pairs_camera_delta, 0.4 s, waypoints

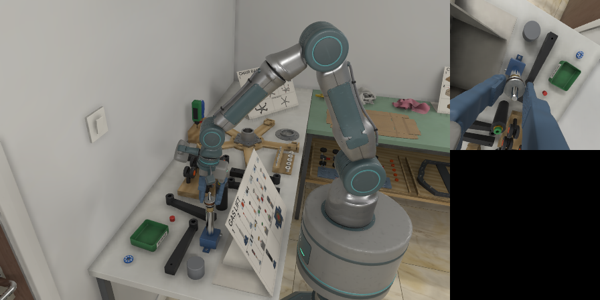R -68 158 1107, -13 84 53, -98 -19 7, 36. Base. Camera 908, 1 -86 -52

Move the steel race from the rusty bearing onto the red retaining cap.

position x=+0 y=-15 z=-10 grip=-7 | base forward=+0 left=+0 turn_left=+0.0
